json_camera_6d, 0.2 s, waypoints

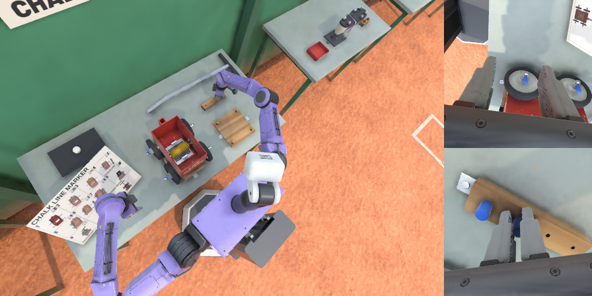R -24 -322 1469, -15 32 94, -19 92 -34, 13. L -374 238 991, 5 17 98, -62 -77 17, 52. Base. Camera 1321, 15 -32 -93
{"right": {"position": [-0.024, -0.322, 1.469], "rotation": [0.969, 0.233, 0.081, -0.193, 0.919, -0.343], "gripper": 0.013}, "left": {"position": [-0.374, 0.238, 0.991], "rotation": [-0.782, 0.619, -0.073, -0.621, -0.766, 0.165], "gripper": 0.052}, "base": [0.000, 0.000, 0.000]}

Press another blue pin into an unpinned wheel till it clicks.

{"right": {"position": [-0.024, -0.322, 1.468], "rotation": [0.969, 0.233, 0.081, -0.193, 0.919, -0.343], "gripper": 0.000}, "left": {"position": [-0.374, 0.238, 0.991], "rotation": [-0.782, 0.619, -0.073, -0.621, -0.766, 0.165], "gripper": 0.052}, "base": [0.000, 0.000, 0.000]}
